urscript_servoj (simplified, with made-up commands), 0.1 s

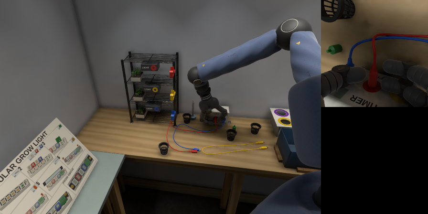R joints 123 20 -140 95 -75 26 90, 784 -285 41, -14 -33 -93, 46 81 -36, 23, tips 0 -24 159, 15 22 160, -15 21 159. Torso joints 577. Base. Camera -54 334 820, 79 -27 -55, -35 -94 -5
servoj([2.1461, 0.3549, -2.4351, 1.6652, -1.3009, 0.4605, 1.5642])
rq_move(217)
set_thumb([0.000, -0.024, 0.159])
set_index([0.015, 0.022, 0.160])
set_middle([-0.015, 0.021, 0.159])
set_torso([0.577])
set_base([0.000, 0.000, 0.0000])

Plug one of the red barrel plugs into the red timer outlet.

servoj([2.1456, 0.3543, -2.4352, 1.6638, -1.3017, 0.4622, 1.5644])
rq_move(214)
set_thumb([0.000, -0.023, 0.159])
set_middle([-0.015, 0.025, 0.160])
